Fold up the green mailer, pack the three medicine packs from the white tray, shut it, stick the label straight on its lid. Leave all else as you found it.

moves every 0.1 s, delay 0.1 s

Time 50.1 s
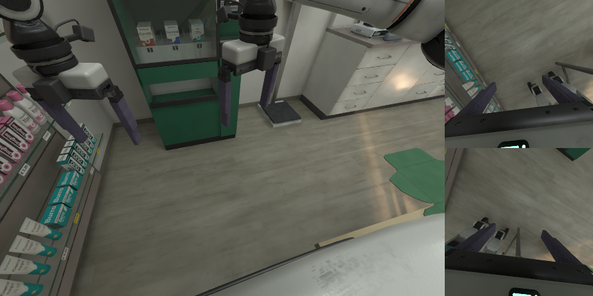C548 R515567343500600500580500560128e583513315 L430572322500600500600500495128e388515260 E483548

B560500502
B556500502
B552501502
B547501502
B542500502
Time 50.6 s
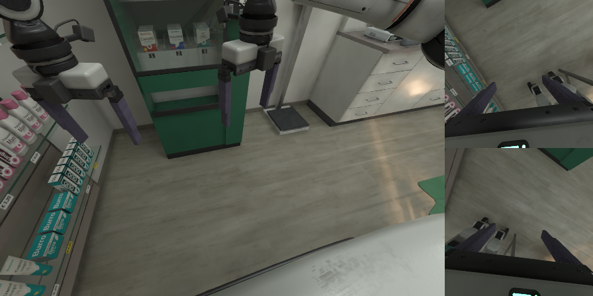C548 R515567343500600500580500560128e582513317 L430572322500600500600500495128e388515262 E483548

B537500502
B532500501
B527500501
B521500501
B515500501
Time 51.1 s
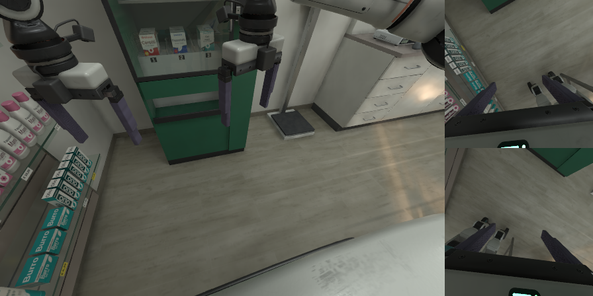C548 R515567343500600500580500560128e583513315 L430572322500600500600500495128e388515261 E483548

B509500500
hold
B503500496
B507500490
B512500483
